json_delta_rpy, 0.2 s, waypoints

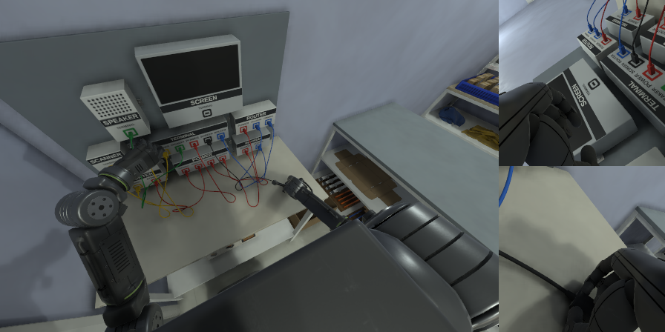R 433 -379 849, 14 11 -98, 60 -80 0, 7, tips 16 25 91, 15 53 92, 6 37 56, -8 34 51, -18 33 46. L 539 97 1239, 98 5 -18, -5 100 0, 14, tips 14 -21 90, 14 -58 91, 5 -37 62, -8 -34 55, -18 -33 50. Base. Head -25 52. Camera 121 -33 1576, 56 -26 -79, -42 -91 0

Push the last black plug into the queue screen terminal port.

{"right": {"position": {"x": -0.3, "y": -0.1, "z": -0.4}, "grip": 0.00, "thumb": {"thumb_x": 2.8, "thumb_y": 25.0, "thumb_z": -16.6}, "index": {"index_x": 6.1, "index_y": -25.4, "index_z": -19.0}, "middle": {"middle_x": 0.0, "middle_y": 0.0, "middle_z": -2.4}, "ring": {"ring_x": 0.0, "ring_y": 0.0, "ring_z": -1.8}, "little": {"little_x": 0.0, "little_y": 0.0, "little_z": -1.7}}, "left": {"position": {"x": -0.2, "y": -0.1, "z": 0.1}, "grip": 0.18, "thumb": {"thumb_x": -0.4, "thumb_y": -0.4, "thumb_z": -0.4}, "index": {"index_x": 0.0, "index_y": 0.2, "index_z": -0.1}, "middle": {"middle_x": 0.0, "middle_y": 0.0, "middle_z": 0.1}, "ring": {"ring_x": 0.0, "ring_y": -0.8, "ring_z": -0.7}, "little": {"little_x": 0.2, "little_y": 0.0, "little_z": 0.1}}}
